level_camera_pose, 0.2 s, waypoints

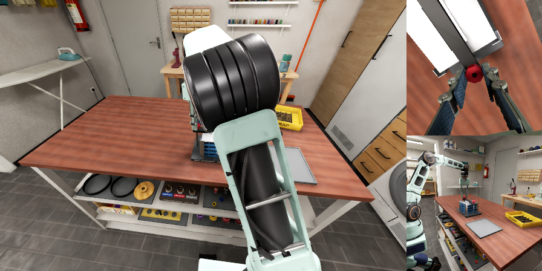R -28 368 522, 0 100 0, -39 0 -92, 29. Base. Head 6 40. Camera 521, 0 64 77, 100 0 0
R493592381500600500461500408029 B500500500 E500500

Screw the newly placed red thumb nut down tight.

R493593381500600500433500426020 E499500
